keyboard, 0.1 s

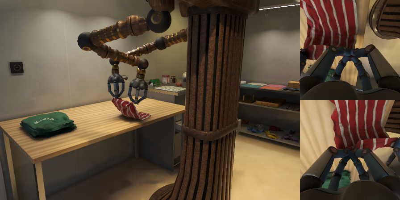R -262 346 1649, 6 98 -19, 1 -19 -98, 4, tips 0 -10 176, 4 2 172, 0 13 176, -9 -1 174. L -105 360 1526, -19 98 5, 98 19 2, 5, tips 0 13 173, 9 3 171, 0 -12 173, -15 0 174. Base. Camera 1319, 0 22 98, 100 0 0

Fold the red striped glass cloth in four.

R> a5 f6 s5 x4 L> a4 f5 s5 x5
